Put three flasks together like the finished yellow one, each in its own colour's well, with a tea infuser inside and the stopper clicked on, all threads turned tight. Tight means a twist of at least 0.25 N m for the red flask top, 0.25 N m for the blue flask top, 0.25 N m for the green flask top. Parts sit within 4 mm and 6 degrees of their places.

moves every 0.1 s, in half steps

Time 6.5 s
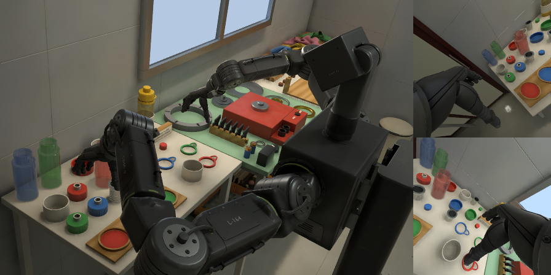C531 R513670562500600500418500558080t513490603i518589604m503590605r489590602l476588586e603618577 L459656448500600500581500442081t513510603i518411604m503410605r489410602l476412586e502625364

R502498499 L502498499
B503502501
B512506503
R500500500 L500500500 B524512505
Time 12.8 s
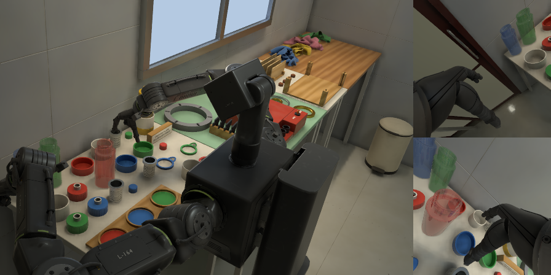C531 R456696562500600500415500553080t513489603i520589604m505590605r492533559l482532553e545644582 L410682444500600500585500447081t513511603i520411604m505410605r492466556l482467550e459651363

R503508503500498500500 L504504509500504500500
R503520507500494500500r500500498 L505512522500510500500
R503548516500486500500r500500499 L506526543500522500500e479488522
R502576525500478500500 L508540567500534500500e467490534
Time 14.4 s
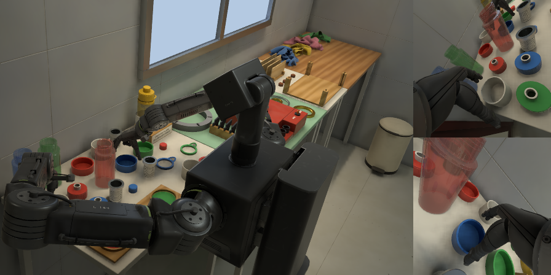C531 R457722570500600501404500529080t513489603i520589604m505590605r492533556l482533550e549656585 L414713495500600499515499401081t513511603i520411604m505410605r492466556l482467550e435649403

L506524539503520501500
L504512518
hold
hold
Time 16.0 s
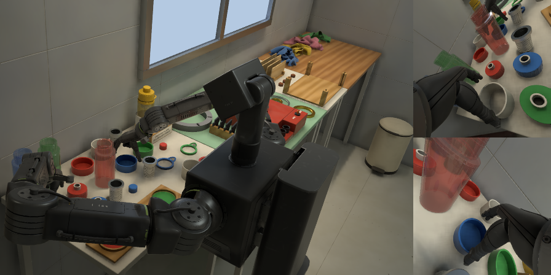C531 R457724570500600500404500529080t513489603i520589604m505590605r492533556l482533550e548658585 L415716500500600500506500400081t513511603i520411604m505410605r492466556l482467550e434652408

R502534499t500503501i500495501m500497500
R502524499t500508501i500489501m500492500
R502512499t500512501i500487501m500488500
Rt500511500i500495500m500489500
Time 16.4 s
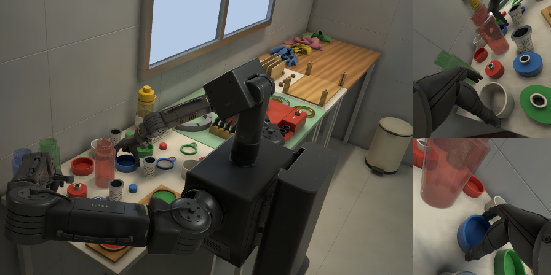C531 R457729570501600500404501528074t513495604i520581605m505582605r492533556l482533550e547660585 L415716500500600500506500400081t513511603i520411604m505410605r492466556l482467550e434652408

Rt500506502i500498501m500501500l500500499
Rt500512503i499494502m500498501r500500498l500500498
R502496499t500519503i499490502m500494501r500500497
R502482499m500493500l501500498
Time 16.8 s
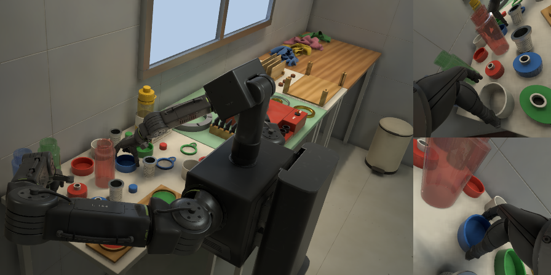C531 R457729570500600500404500529073t513496605i520582606m505582606r492533554l482533549e547660585 L415716500500600500506500400081t513511603i520411604m505410605r492466556l482467550e434652408

R502462499i499489501m500492500r500500497l501500498
R502426499t501517501i499488501
R506396495r500500498l500500498e515456500
R522390481501494502500r500500498l500500498e529452500
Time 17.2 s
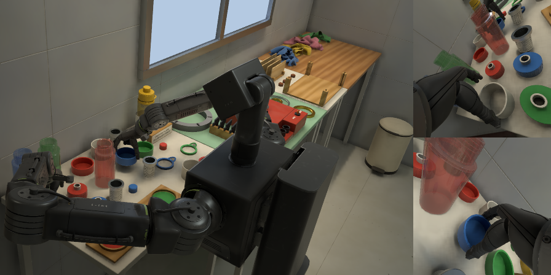C531 R457718570500600500404500529072t513497605i520582605m505582606r492533551l483533546e550656585 L415716500500600500506500400081t513511603i520411604m505410605r492466556l482467550e434652408

R542404466498486501500e542458501
R564434443500478500500r500500498l500501498
R582462424500470500500
R588488406500464500500
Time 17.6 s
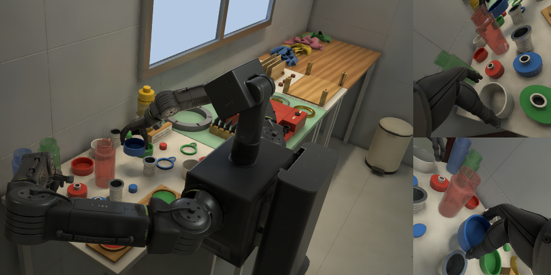C531 R466705562500600500402499518072t513497605i520581605m505582606r492533549l482533544e559650586 L415716500500600500506500400081t513511603i520411604m505410605r492466556l482467550e434652408

R583508395499462498500r500501499l500501499
R571522388499460498500e518508501
R558532380499460498500e491506500
R543536376497458499500e467506499
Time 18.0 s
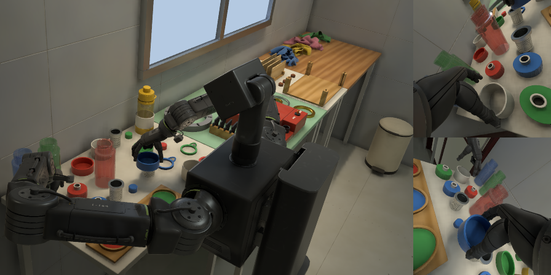C531 R479708543499600501400500495072t513497605i520581605m505582606r492534548l482534543e564652586 L415716500500600500506500400081t513511603i520411604m505410605r492466556l482467550e434652408

R530538371497458499500r500501499l500501500e437508497
R517540370497460499500e411510491
R502540368499462498500
R491538371500462500500
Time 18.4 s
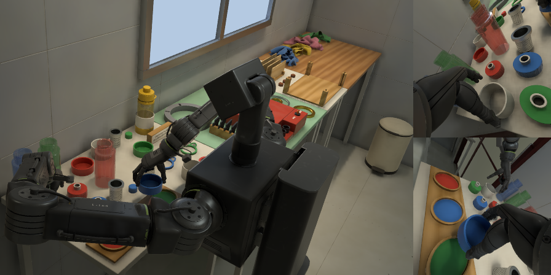C531 R482715521500600500404500471072t513497605i520581605m505582606r492535547l482535543e551653585 L415716500500600500506500400081t513511603i520411604m505410605r492466556l482467550e434652408

R482532377498466501500r499501499
R480524402498472501500
R484518429498480501500
R491510460
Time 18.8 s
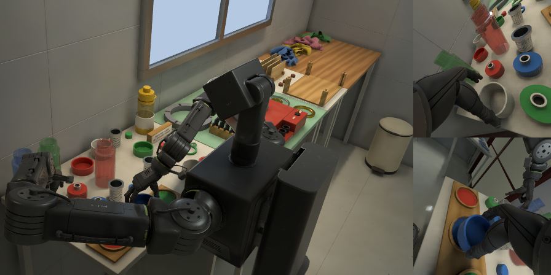C531 R479719503500600500411500454072t513497605i520581605m505582606r491536547l482535543e532657580 L414716500500600500506500400081t513511603i520411604m505410605r492466556l482467550e434652408

hold
hold
hold
hold
hold
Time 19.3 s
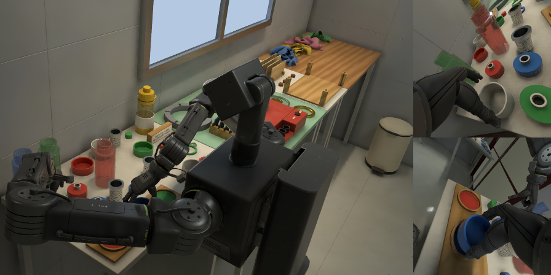C531 R479720501500600500412500453072t513497605i520581605m505582606r491536547l482535543e530658579 L415716500500600500506500400081t513511603i520411604m505410605r492466556l482467550e434652408

R502508499
R501516497501500502500
R501524497e491512495
R502526499e494516496
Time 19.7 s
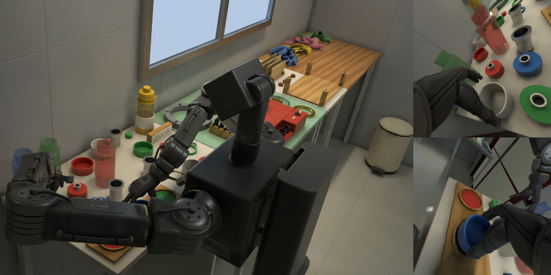C531 R478723501499600500412499453072t513497605i520581605m505582606r491536547l482535543e529659579 L415716500500600500506500400081t513511603i520411604m505410605r492466556l482467550e434652408

R503522501e497512497
R503514501t501513502i499492501m500494500
R502508499t500504501i500497501m500498500
R502504499t500499500i500501500m500501500
